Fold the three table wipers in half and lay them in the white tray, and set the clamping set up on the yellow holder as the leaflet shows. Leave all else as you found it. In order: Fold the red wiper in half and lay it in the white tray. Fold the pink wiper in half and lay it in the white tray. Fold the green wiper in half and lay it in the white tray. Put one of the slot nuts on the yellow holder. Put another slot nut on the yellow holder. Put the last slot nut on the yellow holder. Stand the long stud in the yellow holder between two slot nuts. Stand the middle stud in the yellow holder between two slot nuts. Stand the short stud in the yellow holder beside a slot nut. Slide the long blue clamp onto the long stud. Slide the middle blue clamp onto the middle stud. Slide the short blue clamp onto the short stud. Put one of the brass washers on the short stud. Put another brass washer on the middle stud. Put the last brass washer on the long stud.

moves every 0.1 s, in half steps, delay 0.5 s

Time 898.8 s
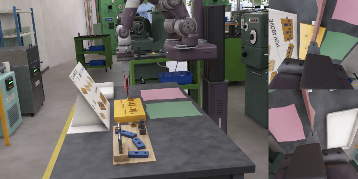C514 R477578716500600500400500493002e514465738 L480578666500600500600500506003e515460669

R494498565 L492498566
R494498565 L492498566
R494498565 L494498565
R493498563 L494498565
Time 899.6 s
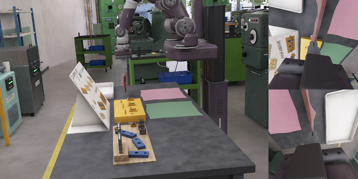C514 R474578740500600499400500493002e511463752 L477578690500600499600500506003e513462683

R483498561501500504500 L483500561501500504500
R475498557500500510500 L473498559500500510500
R461500547500500513500 L461498550500500513500
R449500539501500514500 L451500541500500516500
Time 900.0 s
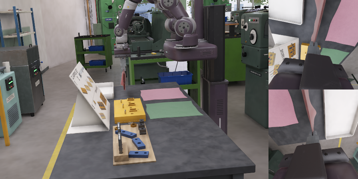C514 R471578754500600499400500493002e510462760 L475578704500600500600500506003e513463691

R441500526501500514500 L441500526500500516500
R435498512500500516500 L436500514500500516500
R433498504500500516500 L433500504500500516500
R433498498500500516500 L431498498500500516500
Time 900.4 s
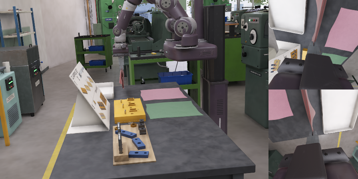C514 R467578767497600499400497493002e509463767 L471578717497600499600503507003e512467698

R432500494500500516500 L431498495500500516500
R432500494500500516500 L432500496500500516500
R432502494498502517500 L432502496500500516500
R432504494498500517500 L431504495500500516500
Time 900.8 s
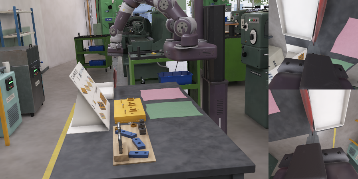C514 R455578774487599499401487493002e505466771 L459578724488599499599513506003e509471702

R434508495500500516500 L432508494498500517500
R437514495500500516500 L434514495500500518500
R441524494498500517500 L438522497501500517500
R445530493498500517500 L445530496500500516500
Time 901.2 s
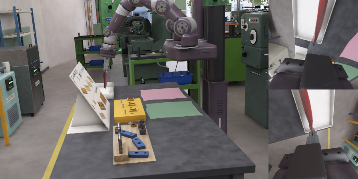C514 R440579773478597499403478493002e501471771 L445579724478598498597522506003e505477702

R454530494499500514500 L455532496499500514500
R465528495499500511500 L463528497500500513500
R476520496499502508500 L473520496500500510500
R485514497501500507500 L483514496501500507500
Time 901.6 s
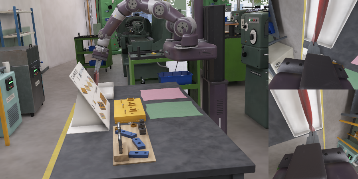C514 R426581773468595498406468493002e495478771 L430581723468595497594532506003e500485702

R492506496 L492506496
L499500498500500503500
hold
L503498497
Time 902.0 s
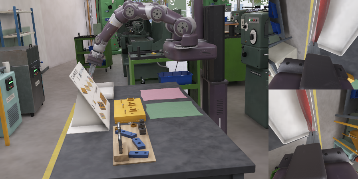C514 R416588772459591497409459494002e490487771 L420588723460591497591541506003e496494702

hold
hold
R502498496 L502498496
R502496496498500501500 L503498495
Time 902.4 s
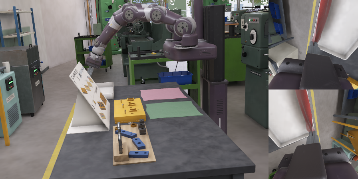C514 R413590772457590497410457493002e489490771 L417590723457590497590543506003e495497702

hold
hold
R503498497
hold
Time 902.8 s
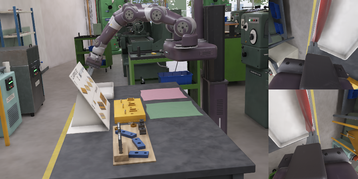C514 R413590772457590497410457493002e489490771 L417590722457590497590544506003e495497702

hold
hold
hold
hold
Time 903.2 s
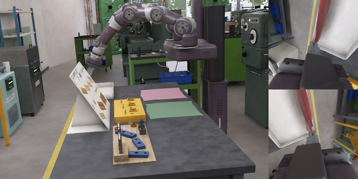C514 R413590772456590497410456494002e489490771 L417590722457590497590544506003e495497702

hold
hold
hold
R504502499 L503502500
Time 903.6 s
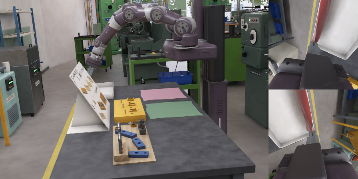C514 R413590772456590497410456494002e489490771 L417590722457590497590544506003e495497702

R506508501500502500500 L503506500
R507512499 L506512501
R508514501 L510516500
R514516499 L516518500
R520516499 L520516499
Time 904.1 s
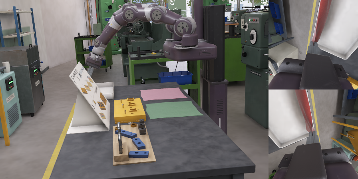C514 R413590772456590497410456494002e489490771 L417590722457590497590544506003e495497702

R524516498 L524516498
R528516500 L527516498
R527516501 L527516498
R526518500 L526516500
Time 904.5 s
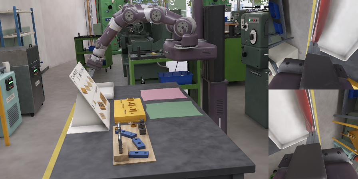C514 R415593772457590497410457495002e489491771 L418593722457590497590544506003e495499702

R524518501 L523518499
R523518499502500499500 L524520498
R523518499 L524520498
R526520500 L524518498
